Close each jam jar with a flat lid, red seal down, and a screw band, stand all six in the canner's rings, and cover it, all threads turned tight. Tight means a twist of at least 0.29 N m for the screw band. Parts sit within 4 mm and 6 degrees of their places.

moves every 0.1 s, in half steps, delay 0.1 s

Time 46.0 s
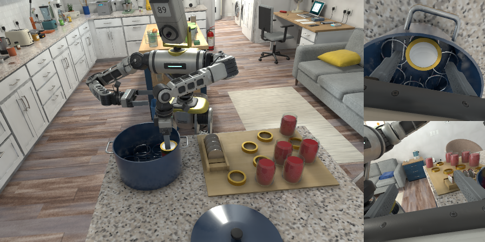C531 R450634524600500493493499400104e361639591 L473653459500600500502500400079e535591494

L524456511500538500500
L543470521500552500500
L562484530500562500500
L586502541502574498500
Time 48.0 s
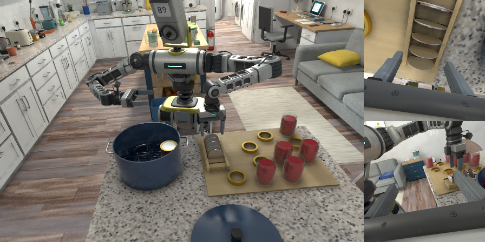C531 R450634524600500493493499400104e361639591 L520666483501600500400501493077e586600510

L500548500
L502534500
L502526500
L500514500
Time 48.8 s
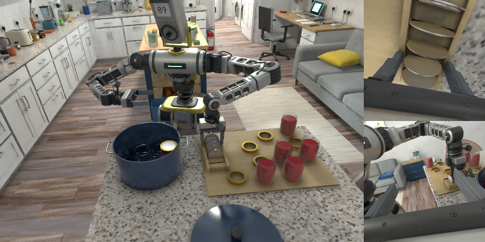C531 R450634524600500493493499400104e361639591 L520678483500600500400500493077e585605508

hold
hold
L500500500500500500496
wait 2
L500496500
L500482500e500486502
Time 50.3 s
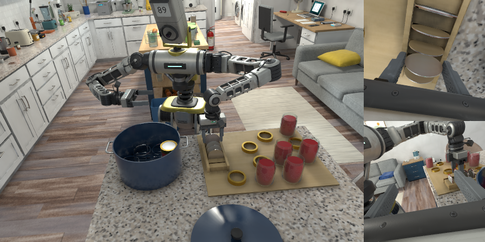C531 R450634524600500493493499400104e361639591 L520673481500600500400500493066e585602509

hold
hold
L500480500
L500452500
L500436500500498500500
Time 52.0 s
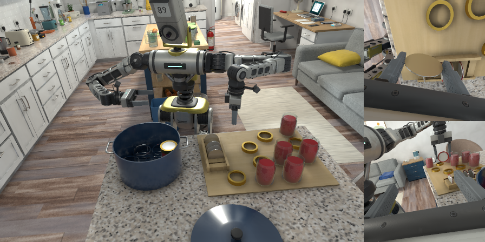C531 R450634524600500493493499400104e361639591 L548651492500600500487500401066e606605535

L589498535502392498500
L590498537502392498500e514550579
L590498537500394500500e508548580
L589500535500394500500e505524580
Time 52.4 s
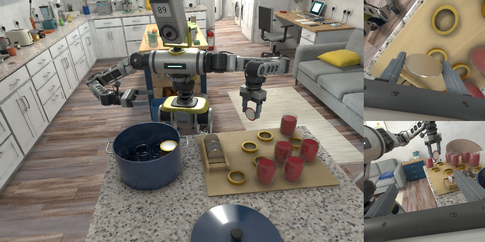C531 R450634524600500493493499400104e361639591 L566651499500600500556500417066e611616554

L592500536502392500500e503494584
L596498538502392498500e499470585
Re500500500 L596496538502394498500e495454583
Re500500500 L589496535500402500500e490444574
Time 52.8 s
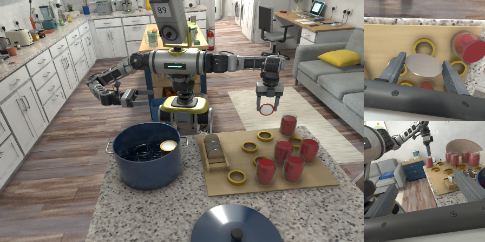C531 R450634524600500493493499400104e361639591 L586651507499600500599501485066e612617573

L581496532500416500500e488458560
L564496524500438498500
L543498517500458498500e493482521
L519500508500480498500
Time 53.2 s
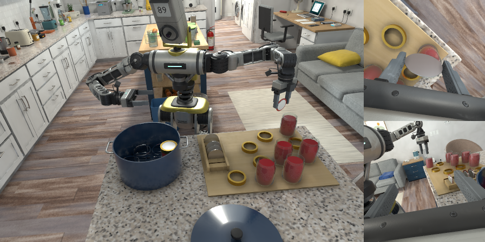C531 R450634524600500493493499400104e361639591 L606650515499600500583501556066e609608586

hold
L500500500500500500500
hold
L500502500
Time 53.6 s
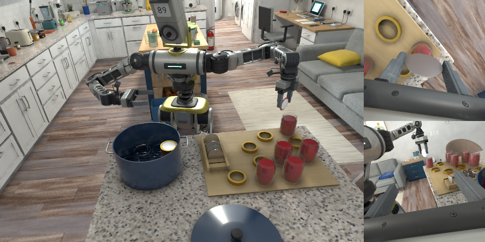C531 R450634524600500493493499400104e361639591 L608650516500600500577500563066e609606588

L496516503
L497530504
L500530502
L503522496
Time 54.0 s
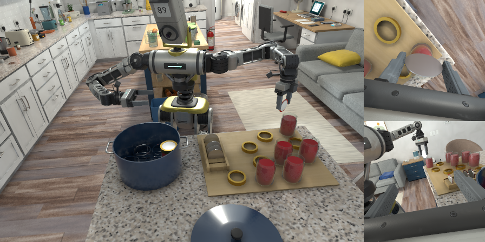C531 R450634524600500493493499400104e361639591 L608653517500600500577500563066e609606588

L509512489
L512508484
L516508482
L515510480
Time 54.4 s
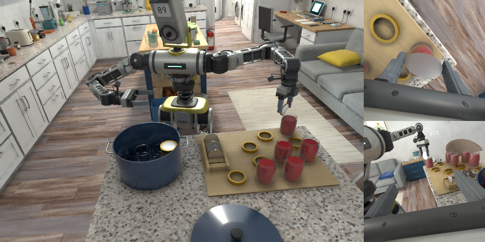C531 R450634524600500493493499400104e361639591 L610656515500600500577500563066e609606587

L515514480
L515514480
L514514482
L512512484
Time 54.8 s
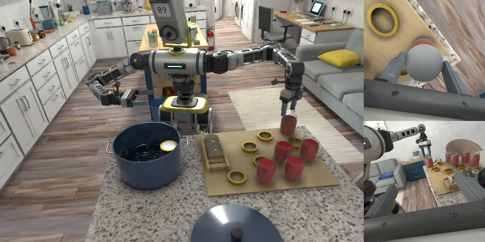C531 R450634524600500493493499400104e361639591 L613659510500600500577500563066e610606583

hold
L502502498
hold
hold
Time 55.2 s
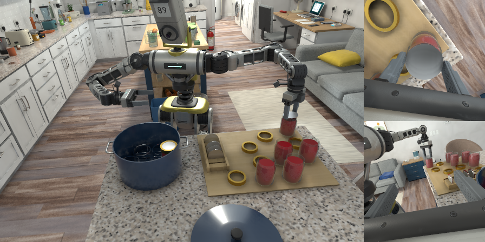C531 R450634524600500493493499400104e361639591 L615661508500600500577500563065e611606581

hold
L500500502500500500522
hold
hold
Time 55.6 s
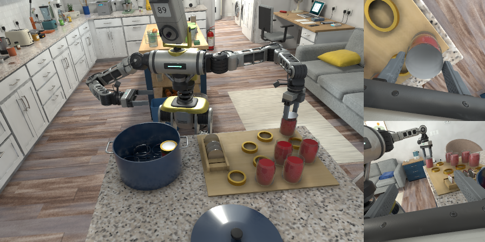C531 R450634524600500493493499400104e361639591 L615661508500600500577500563068e611606581

hold
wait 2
L498490498500494500500
L494480497500484500503e501504494
L481482494500472500500e501506496
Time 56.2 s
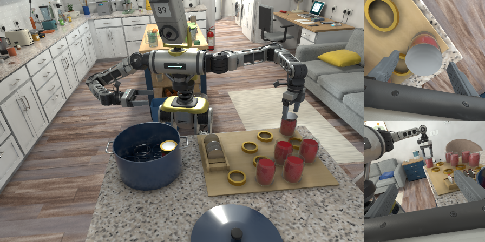C531 R450634524600500493493499400104e361639591 L615660509500600500576500565087e611606581

L469490492500464500500e501502494
Re498494500 L456496488500460500500e502500486
L448498485500454500500e503502479
L445500483500442500500
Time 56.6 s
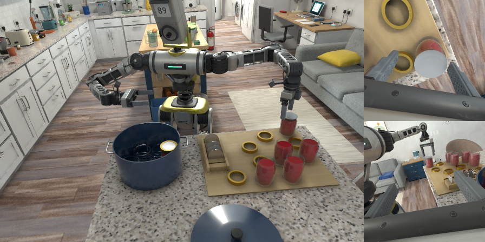C531 R450634524600500493493499400104e360639591 L610657507500600500561500580090e611607579

L443500483500428502500
L435498482500414502500
L431498481500410500500
L441498482500430500500e503508463
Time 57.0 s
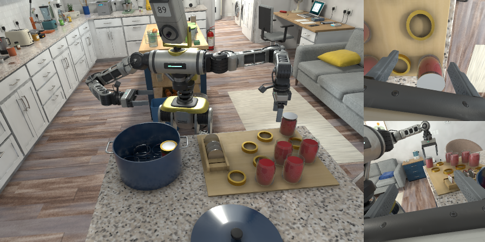C531 R450634524600500493493499400104e360638591 L597657503500600500517500599090e612606573

L458498487500454502500
L479500495500476502500
L494500499500492500500
L500500500
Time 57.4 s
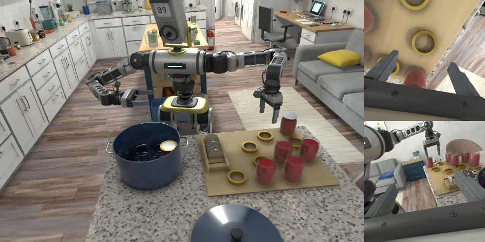C531 R450634524600500493493499400104e360638591 L586657500500600500471500596090e612607567

hold
L500504500
L500524500
L500548500
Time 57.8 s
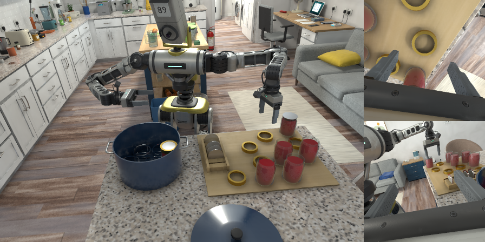C531 R450634524600500493493499400104e360638591 L586657500500600500469500595090e612607567

L500574500
L498592500
L498586500
L500570500
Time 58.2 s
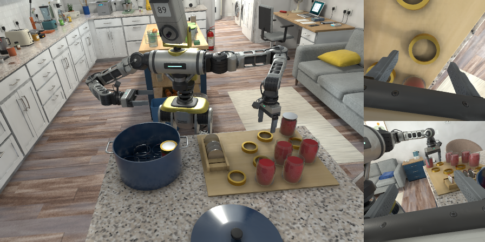C531 R450634524600500493493499400104e360638591 L585672500500600500469500595090e612606566

L500550500
L500532500
L500516500
hold
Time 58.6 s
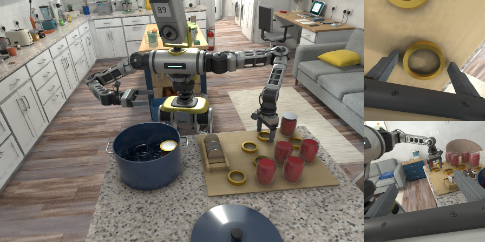C531 R450634524600500493493499400104e360638591 L585684500500600500470500595090e612606563

hold
L500500500500500500460
L500500500500500500460
L500500500500500500460
